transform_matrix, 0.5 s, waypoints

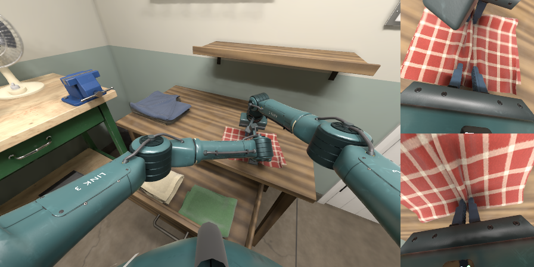R 689 -206 776, 25 -6 -97, 21 98 0, 8. L 550 -187 778, 61 -15 -78, -23 -97 1, 22. Base. Head 3 40. Camera 113 5 1251, 76 4 -64, 5 -100 0
right matrix: -0.944 0.214 0.251 0.689 0.207 0.977 -0.057 -0.206 -0.257 -0.002 -0.966 0.776; gripper: 0.008
left matrix: 0.761 -0.227 0.608 0.550 -0.170 -0.974 -0.150 -0.187 0.626 0.011 -0.780 0.778; gripper: 0.022
base: 0.000 0.000 0.000
head: 0.052 0.700

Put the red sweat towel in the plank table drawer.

right matrix: -0.944 0.215 0.249 0.689 0.206 0.977 -0.061 -0.206 -0.256 -0.006 -0.967 0.772; gripper: 0.005
left matrix: 0.771 -0.222 0.597 0.551 -0.172 -0.975 -0.140 -0.185 0.613 0.005 -0.790 0.776; gripper: 0.036
head: 0.054 0.712
